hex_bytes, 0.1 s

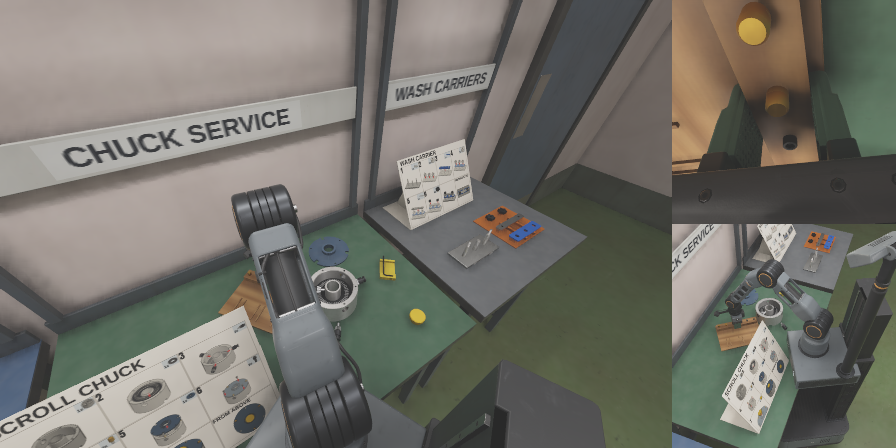R -208 738 544, 1 100 0, 35 -1 94, 35. Base. Head -59 41. Camera 765, 0 65 76, 100 0 0

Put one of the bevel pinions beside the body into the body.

8377EE7FB8067FA7C7FFF800800800800800
